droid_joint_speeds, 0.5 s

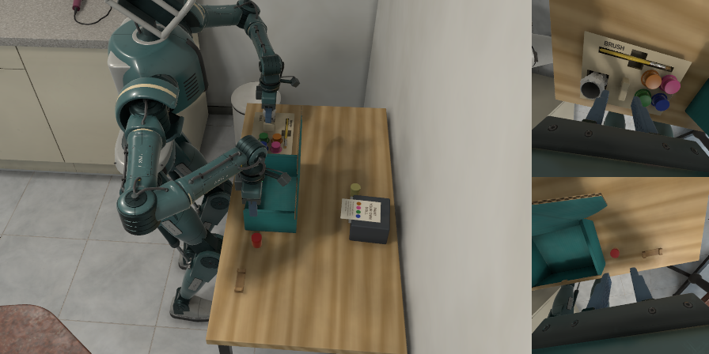R joints 90 88 -90 131 90 -90 45, 313 -348 206, -1 1 -100, -3 -100 -1, 35. L joints 60 46 -81 123 68 -91 74, 334 157 87, -5 1 -100, -2 -100 -1, 40. Torso joints 420. Base. Camera 407 -1286 1346, -4 67 -74, 100 3 -3

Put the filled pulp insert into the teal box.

[0.00, 0.02, 0.00, 0.00, 0.00, 0.00, -0.01, 0.69, -0.02, -0.01, -0.03, 0.04, -0.11, 0.03, 0.02, 0.63, 0.000, 0.000, 0.000, 0.000]
